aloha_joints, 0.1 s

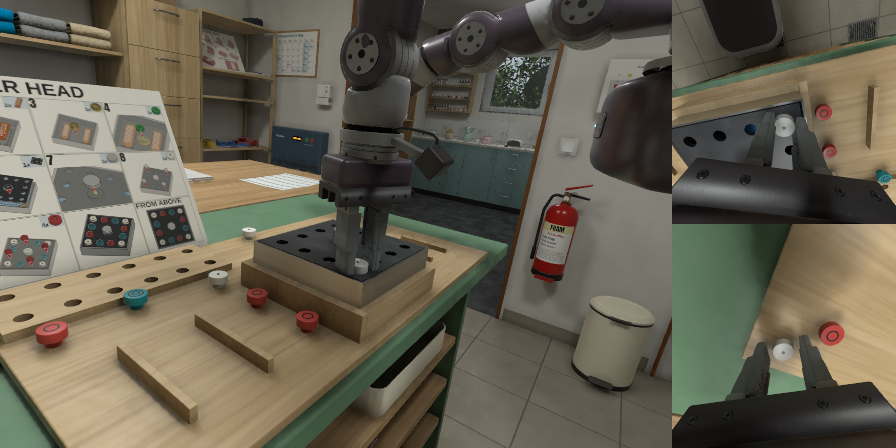R joints 4 81 10 37 4 48 -42, 625 -213 37, 8 5 -100, -58 81 0, 38. L joints -4 23 47 104 5 6 -25, 346 168 93, 0 -1 -100, 40 92 -1, 24. Torso joints 851. Base. Camera 121 534 262, 56 -78 -28, -80 -60 9
[-0.064, 0.408, 0.813, 1.817, 0.085, 0.106, -0.428, 0.26, 0.064, 1.421, 0.174, 0.642, 0.078, 0.830, -0.735, 0.40, 0.851, 0.000, 0.000, 0.000]

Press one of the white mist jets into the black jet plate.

[-0.066, 0.398, 0.817, 1.825, 0.086, 0.105, -0.430, 0.13, 0.064, 1.410, 0.179, 0.650, 0.079, 0.827, -0.736, 0.40, 0.849, 0.000, 0.000, 0.000]
